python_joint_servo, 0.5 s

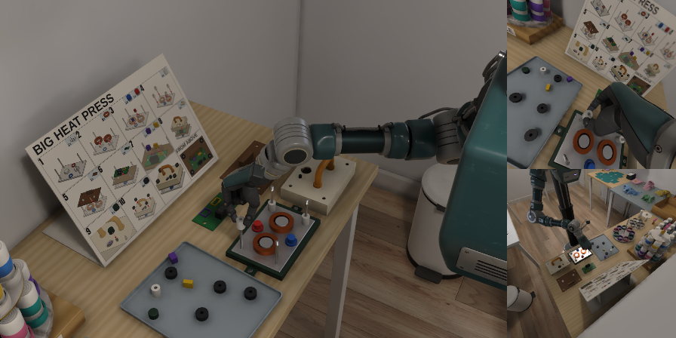R joints 16 35 -34 102 27 -63 43, 515 -129 106, -9 22 -97, 99 -3 -10, 5, tips 15 32 124, 16 59 126, 7 45 63, -10 43 56, -22 42 51. Torso joints 843. Base. Camera 73 631 1024, 35 -66 -66, -88 -47 -1
arm.servo_j([0.281, 0.608, -0.591, 1.772, 0.466, -1.105, 0.749])
arm.gripper.move(0.005)
arm.move_thumb(0.015, 0.032, 0.124)
arm.move_index(0.016, 0.059, 0.126)
arm.move_middle(0.007, 0.045, 0.063)
arm.move_ring(-0.010, 0.043, 0.056)
arm.move_little(-0.022, 0.042, 0.051)
torso.move(0.843)
base.move(0.000, 0.000, 0.000)

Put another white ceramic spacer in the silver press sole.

arm.servo_j([0.252, 0.559, -0.617, 1.635, 0.415, -0.977, 0.721])
arm.gripper.move(0.000)
arm.move_thumb(0.016, 0.044, 0.120)
arm.move_index(0.018, 0.046, 0.121)
arm.move_little(-0.021, 0.041, 0.052)
